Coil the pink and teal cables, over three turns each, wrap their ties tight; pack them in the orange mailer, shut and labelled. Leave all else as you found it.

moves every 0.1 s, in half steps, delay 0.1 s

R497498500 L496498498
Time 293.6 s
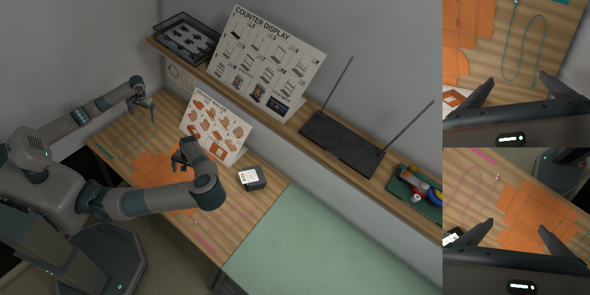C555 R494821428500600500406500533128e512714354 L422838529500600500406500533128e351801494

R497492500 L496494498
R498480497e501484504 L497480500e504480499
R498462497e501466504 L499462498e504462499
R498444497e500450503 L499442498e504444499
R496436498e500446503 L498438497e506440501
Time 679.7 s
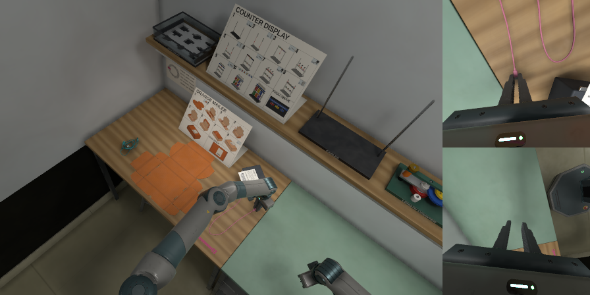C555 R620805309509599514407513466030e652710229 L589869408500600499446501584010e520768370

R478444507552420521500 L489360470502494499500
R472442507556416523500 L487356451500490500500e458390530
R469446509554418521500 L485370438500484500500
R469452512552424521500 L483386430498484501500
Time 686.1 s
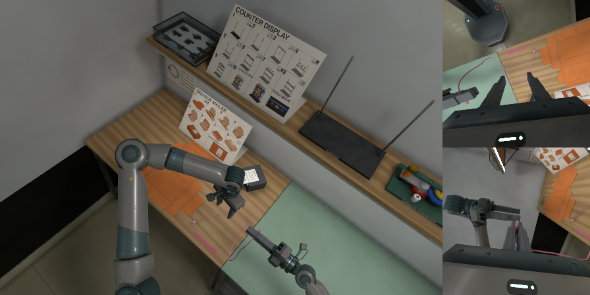C555 R557776347423500564500600500005e650789231 L532783368500600499438501579060e450703378

L422642543501514502500
L430648537500512500500
L436652535500510500500e459584512
L442656533502510499500e466576509
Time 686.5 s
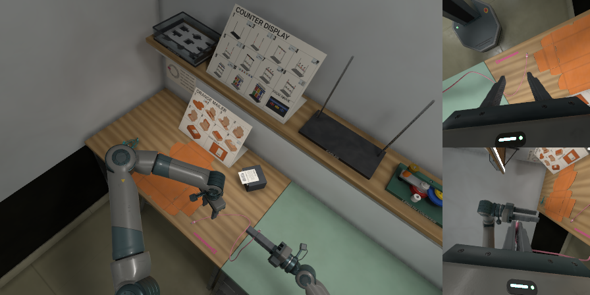C555 R557776347423500564500600500005e650789231 L519808377500600499445501584060e437719381

L447656529503510500500
L450658527503510500500
L454658526502508499500
L456660524502508499500e505572509
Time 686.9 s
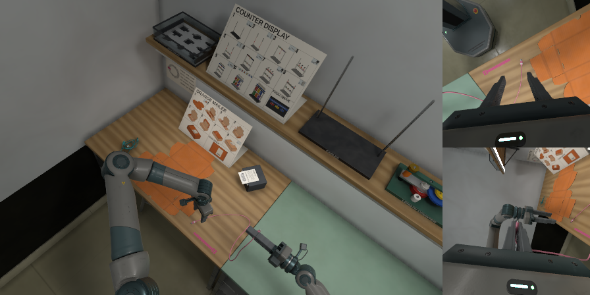C555 R557776347423500564500600500005e650789231 L510836382500600500450500587060e432732382

L464632518
L477578510
hold
hold
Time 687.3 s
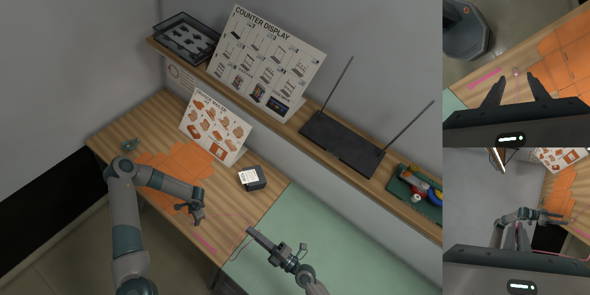C555 R557776348423500564500600500005e650789231 L504857386500600500453500588060e432743384

hold
L500498497
L500508497500502500465
L500526497500504500500e505530504
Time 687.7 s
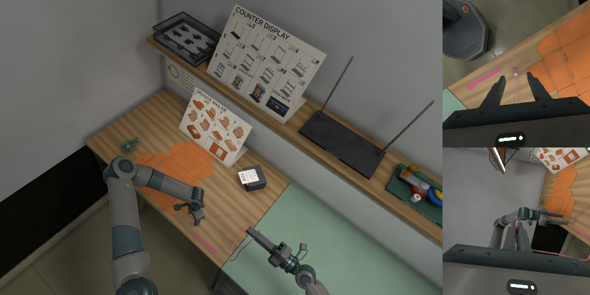C555 R557776347423500564500600500005e650789231 L504857386500600500453500588059e432743383

L499542496500508500500e503546500
L498552497500508500500e503556500
L498548497500508500500e506548501
L499536498
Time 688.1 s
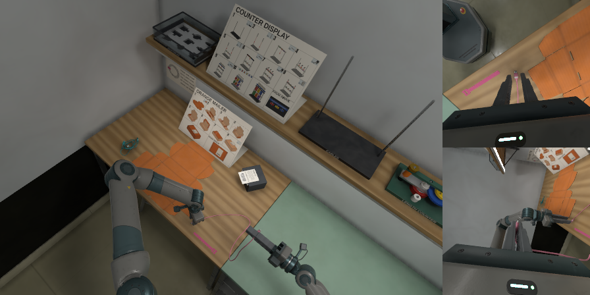C555 R557776347423500564500600500005e650789231 L504864385500600500457500590025e432749384

L500524497
L500512497
L500506497
hold
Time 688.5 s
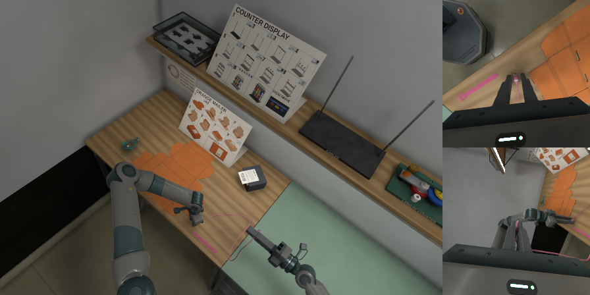C555 R557776347423500564500600500005e650789231 L504869385500600500458500591025e433754384

L500500497500500500474
hold
hold
hold
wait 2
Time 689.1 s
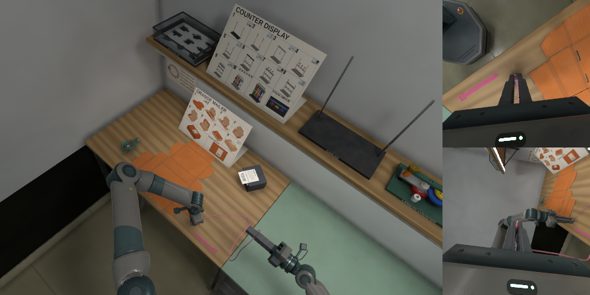C555 R557776347423500564500600500005e650789231 L504869385500600499458500591010e433754384

hold
hold
L503496498
L505496496
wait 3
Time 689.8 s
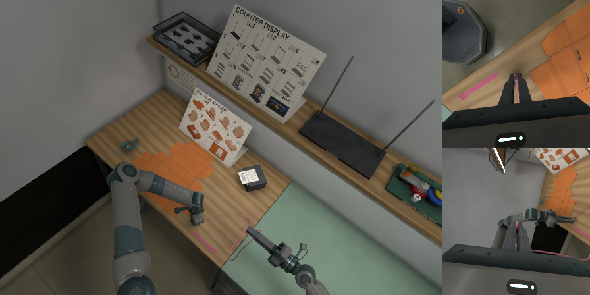C555 R557776347423500564500600500005e650789231 L505869385500600499458500591010e433754384

R513456487500500503500 L500464497
R526414478501500504500e523454484 L500432497502502499500
R537378469502500506500e531434478 L502420496499508493500
R536370465502500506500 L505436494496518485500
R537370466502500506500 L511464491493530478500
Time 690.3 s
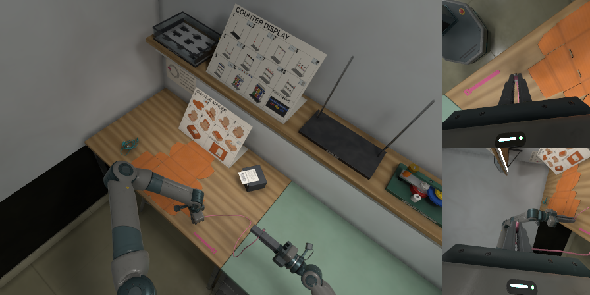C555 R560765345423499564498600500005e653782229 L505861385501600500459501591010e430750383

R538370468502500506500e521444478 L519484488492538471500
R539372469503500508500e516446482 L525494483491542466500
R538370468503500508500e517446479 L530496479492544463500
R537372466503498508500e513448485 L536496475492544463500
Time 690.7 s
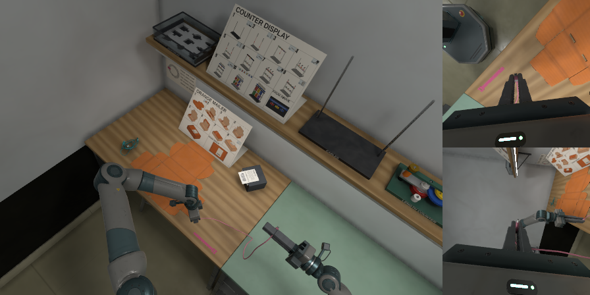C555 R567743340424495565495600501005e658771225 L507856383516598493479510597010e422750380

R539370465502498506500 L541496471492544463500
R540370466502500506500 L547494466492546463500
R538370468502500506500e507448492 L552496462492546463500
R538372468503500508500e505450491 L555496457492546463500
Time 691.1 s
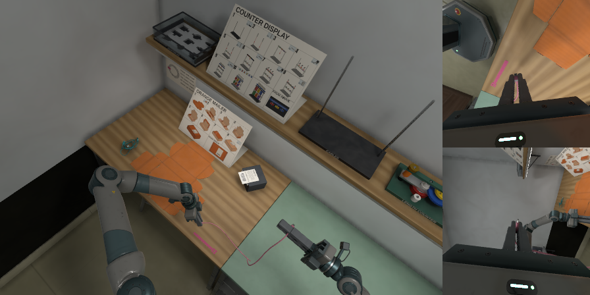C555 R574721334424492564491600502005e660760221 L514856379533592481509517598010e418753378

R538372468502500509500e504448495 L560496453492544463500
R537372466503500508500e502456499 L563496448490544465500e516526508
R537372466502500506500e502460509 L567498446490544465500
R538370468502500506500e499460511 L571498442492546463500
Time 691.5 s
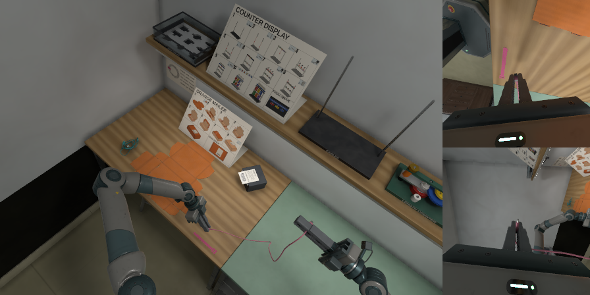C555 R580699329424488564487599503005e661751220 L524856371545583466538517591010e421758379

R538372468502500506500e496460518 L576500438493546465500
R540372466503500508500e494460522 L579500436492544463500
R539372465503500508500e493452521 L581498434492544463500
R539372465503500508500e492442516 L582500433491542466500
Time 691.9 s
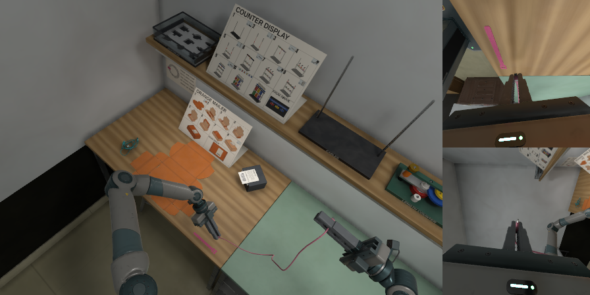C555 R587677324424485564484599504005e661743222 L537856361549570448564511576010e431767381

R534378469502500506500e491440512 L579502436493540468500
R524414476 L556502454496528478500
R512454486 L527500476
hold
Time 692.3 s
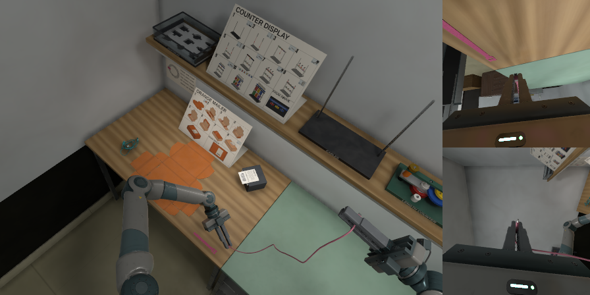C555 R593657319425482563481598505005e659733223 L550856351547558433581501558010e444778382

R496496495501500502500
hold
R499500498 L499498498
hold
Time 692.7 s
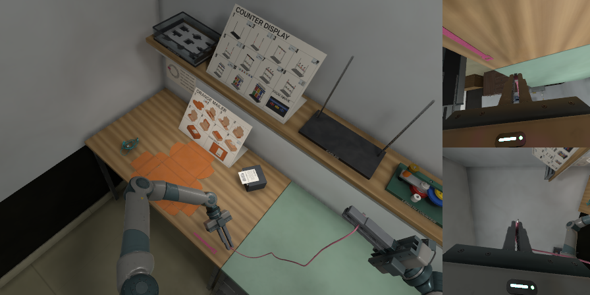C555 R594655318425481563480598506005e659733223 L551856350547557433582500557010e445778382

hold
hold
L497500500
hold
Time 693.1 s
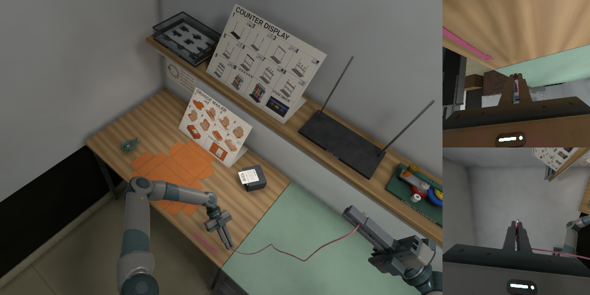C555 R594655319425481563480598506005e659733223 L551856350547558433582500557010e445778382

hold
hold
hold
hold
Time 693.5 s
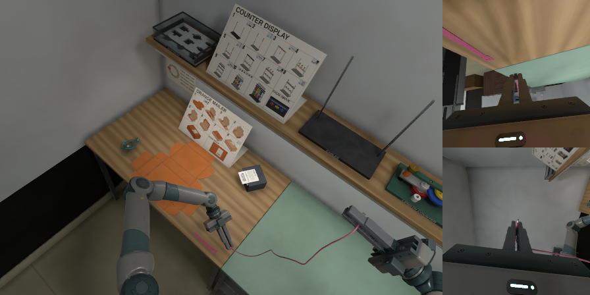C555 R594655319425481563480598506005e659733223 L551857350547558433582500557010e444778382

hold
hold
R499486496475494520500e497496512 L493510498
R501478494451488541500e497496515 L487522500
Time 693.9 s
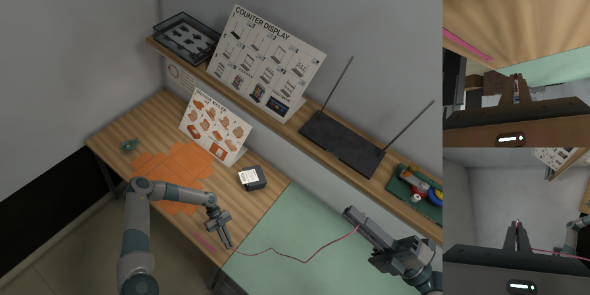C555 R594655319425481563480598506005e659733223 L551857350547558433582500557010e444778382

R501482494432482556500e497494510 L486522498
R498496497429482558500e499502506 L490510497
R497508500427482559500e501514507 L495500494
R496512498427482559500e501514504
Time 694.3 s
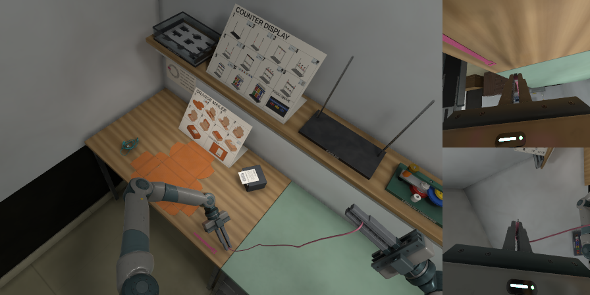C555 R594653318425481563455585472005e659732224 L549860350547557433582500557010e444780382

R496514498428482561500e501514504 L500494497
R496514498427482559500e502510496
R496514498427482559500e502510499 L501494502
R497512500427480559500e501510502 L502496503
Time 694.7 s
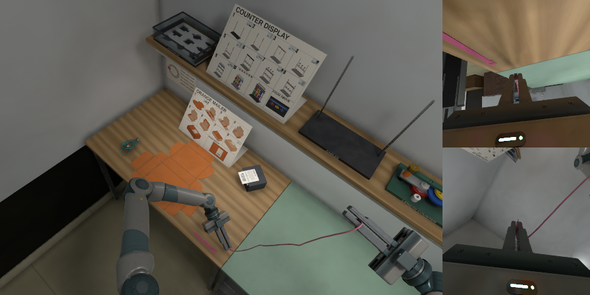C555 R594655319425481563436544438005e659734224 L549859350547558433582500557010e444779382

R497512500427482559500e501512502 L504496499
R497512500427482559500e501514504 L504498495
R496512498427482559500e501514502 L501498492
R495512496428482561500e502512499 L497496492
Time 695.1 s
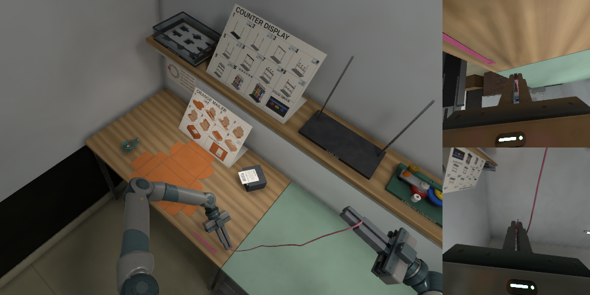C555 R593658319425481563437490423005e660735224 L549859350547558433582500557010e444779382

R493512498428482561500e502512499
R494512499428482561500e501514502 L498494497
R497512500428480561500e501518507
R497512500431480564500e500524510 L503494500
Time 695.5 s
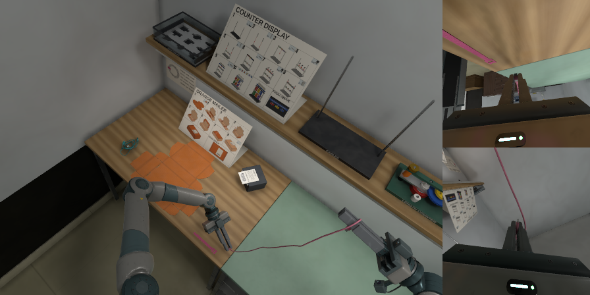C555 R593660319425481563459438433005e660737223 L549859350547558433582500557010e444779382

R496512498432478566500e500530513 L504494502
R496510498435478566500e500532510 L507494502
R497510500435478566500e500534510 L507490499
R496510498436478565510e501528502 L508486497
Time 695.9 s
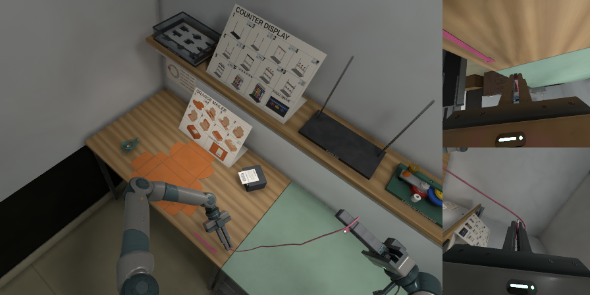C555 R593663320425477563497407462005e660741223 L550858350547558433582500557010e444779382

R496510498435476566503e499528508 L503478490
R496510498435474566506e499532511 L498474484
R496512498434472564500e497536515 L493470478
R496510498434472562515e499528508 L493468475
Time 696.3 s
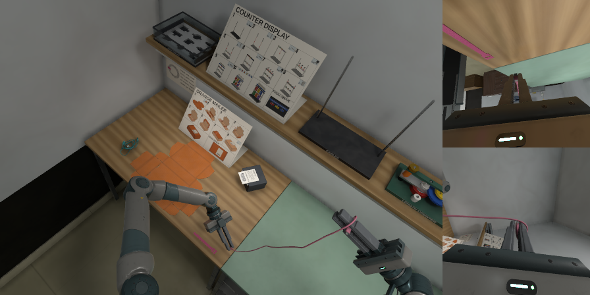C555 R592665320427472562537407502021e660746223 L551855349547558433582500557010e444778382

R496512498431470561500e500520503 L491466472
R496512498430470560514e500514500 L492464471
R494512499429470558500e500516503 L493466475
R492514493433472554503e501506494 L499474486
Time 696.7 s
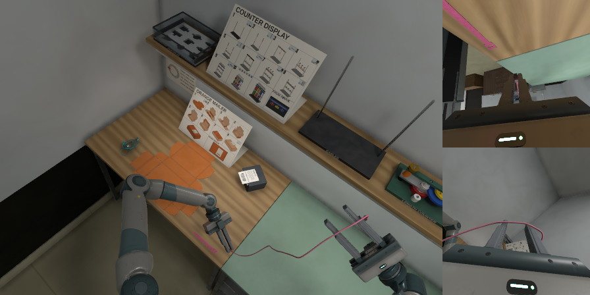C555 R592667320427469561564436543050e660749224 L550850345547558433582500557010e441774383

R470516465451474541500e501518489 L519486518
R447516429470476526500e502528480 L540490555
R433524398490476513500e502544473 L550490587
R432532380501476507500e501560466 L551482605
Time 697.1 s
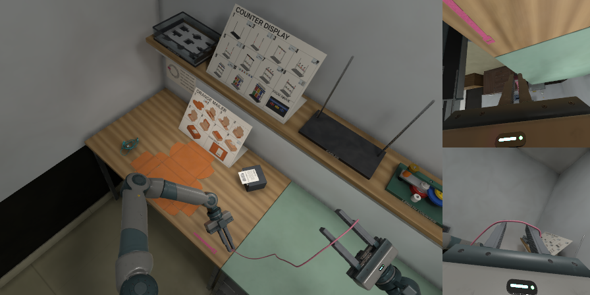C555 R588670316426469559567472569053e661751221 L552847347547558433582500557010e443773383

R440544377506476505500e496584472 L538474610
R448554381508476504500e487606490 L525466607
R459566382508472504500e475634507 L512452610
R466578382511470504500e459654519 L503442612
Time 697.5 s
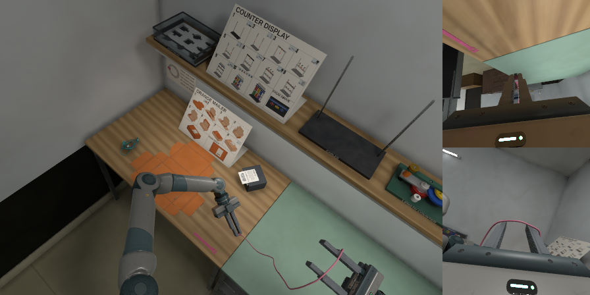C555 R577677296420465549558475577053e661763215 L559843365546557432582500557010e453773385

R477590383511464504500e442672530 L490432611
R488600390510462503500e425678541 L482422608
R500608399508458501500e407676553 L475414601
R507614408509456498500e403658545 L467410594
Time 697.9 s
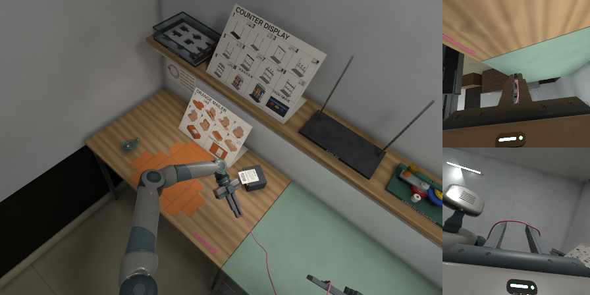C555 R573691277413461532544472586053e653790218 L559832385547557433582500557010e458768386

R517622418508454494500e397640550 L461402586e522474506
R525630428507452489500e404614539 L455398578
R530632438504450482500e424582529 L453394567
R536634452502450476500e453548511 L454394558
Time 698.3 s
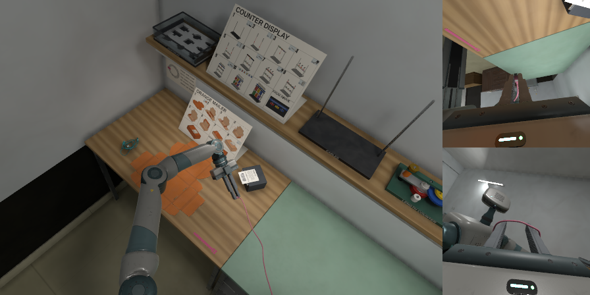C555 R575712263408462508520469593053e636815224 L553816401547558433582500557010e461762387

R540634461498452468500e480520503 L457388546
R541630471496456462500e498502501 L460392536
R530592479497468470500 L472422522
R514548489
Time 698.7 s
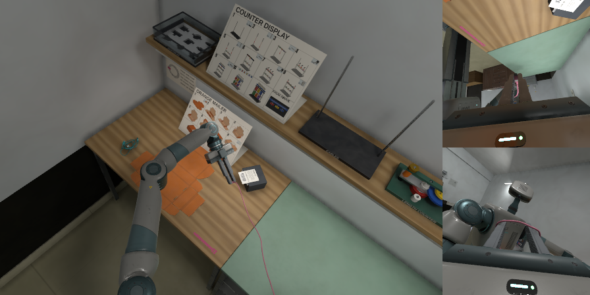C555 R581735256404477482489470595053e630822225 L546798411547558433582500557010e461753388

L494488499
L499496496
hold
hold
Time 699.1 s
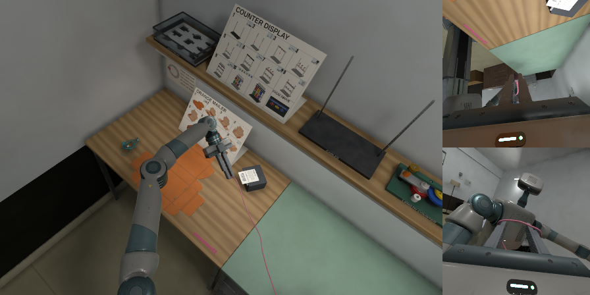C555 R583741255405484474480472594053e631821225 L544793412547557433582500557010e462751388

hold
hold
R499498496 L501498494
hold
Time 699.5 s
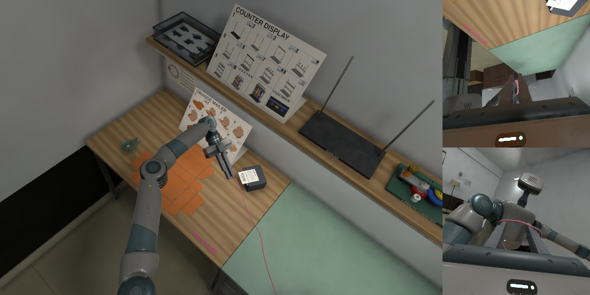C555 R583741255405484474480472594053e631820225 L544793412547557433582500557010e462751388

hold
hold
hold
hold
